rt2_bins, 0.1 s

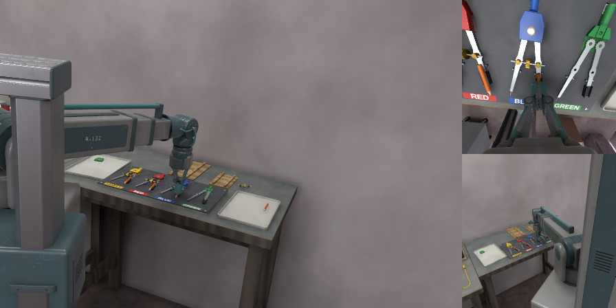R 478 -382 39, 0 0 -100, -25 -97 0, 0. Base. Camera -797 -334 607, 94 -16 -31, -12 -98 13

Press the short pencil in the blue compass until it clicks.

0 129 128 131 128 128 128 255 128 128 128
